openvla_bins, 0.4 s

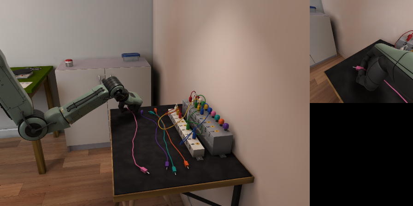R -142 40 1236, -24 67 70, 80 -27 53, 0, tips 22 42 128, 25 68 131, 8 53 76, -14 50 68. Base. Camera 529, 0 -93 -38

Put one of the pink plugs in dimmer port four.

155 116 109 120 117 74 0 128 128 128 128 127 128 128 129 128 128 129 128 128 128 128
